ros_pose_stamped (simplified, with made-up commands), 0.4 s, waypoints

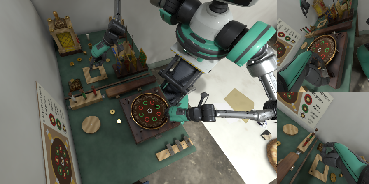R 499 -295 191, -1 -1 -100, 93 -37 0, 0, tips 33 78 95, 28 110 121, 5 40 64, -10 37 58, -22 37 54. L 400 165 90, -2 1 -100, -41 91 1, 36, tips 14 -11 124, 15 -78 125, 6 -45 63, -10 -43 56, -22 -42 51. Base. Camera 755 188 805, -40 -31 -86, -71 70 8
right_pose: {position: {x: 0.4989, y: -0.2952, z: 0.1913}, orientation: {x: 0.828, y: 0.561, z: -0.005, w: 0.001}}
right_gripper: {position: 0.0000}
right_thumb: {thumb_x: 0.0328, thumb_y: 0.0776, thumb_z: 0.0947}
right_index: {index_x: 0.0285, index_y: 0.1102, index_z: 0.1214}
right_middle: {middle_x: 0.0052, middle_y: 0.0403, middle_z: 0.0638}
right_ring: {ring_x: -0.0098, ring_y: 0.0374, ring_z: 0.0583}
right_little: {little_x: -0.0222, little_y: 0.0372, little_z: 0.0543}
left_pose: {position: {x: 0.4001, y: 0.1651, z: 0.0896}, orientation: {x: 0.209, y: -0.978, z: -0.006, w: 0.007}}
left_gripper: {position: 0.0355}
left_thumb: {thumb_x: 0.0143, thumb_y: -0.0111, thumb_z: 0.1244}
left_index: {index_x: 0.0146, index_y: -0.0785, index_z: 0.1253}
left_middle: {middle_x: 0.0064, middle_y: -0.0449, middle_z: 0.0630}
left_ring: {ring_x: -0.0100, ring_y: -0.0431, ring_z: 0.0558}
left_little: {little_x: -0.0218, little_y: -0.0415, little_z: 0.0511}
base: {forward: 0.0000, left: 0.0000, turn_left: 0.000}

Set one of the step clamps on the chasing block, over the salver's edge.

right_pose: {position: {x: 0.4991, y: -0.2953, z: 0.1910}, orientation: {x: 0.828, y: 0.561, z: -0.005, w: 0.003}}
right_gripper: {position: 0.0005}
right_thumb: {thumb_x: 0.0327, thumb_y: 0.0770, thumb_z: 0.0953}
right_index: {index_x: 0.0289, index_y: 0.1103, index_z: 0.1214}
right_middle: {middle_x: 0.0052, middle_y: 0.0400, middle_z: 0.0634}
right_ring: {ring_x: -0.0099, ring_y: 0.0375, ring_z: 0.0582}
right_little: {little_x: -0.0220, little_y: 0.0376, little_z: 0.0547}
left_pose: {position: {x: 0.4001, y: 0.1652, z: 0.0902}, orientation: {x: 0.209, y: -0.978, z: -0.006, w: 0.006}}
left_gripper: {position: 0.0388}
left_thumb: {thumb_x: 0.0145, thumb_y: -0.0083, thumb_z: 0.1244}
left_index: {index_x: 0.0145, index_y: -0.0814, index_z: 0.1254}
left_ring: {ring_x: -0.0102, ring_y: -0.0434, ring_z: 0.0555}
left_little: {little_x: -0.0206, little_y: -0.0399, little_z: 0.0528}
base: {forward: -0.0002, left: 0.0002, turn_left: 0.000}
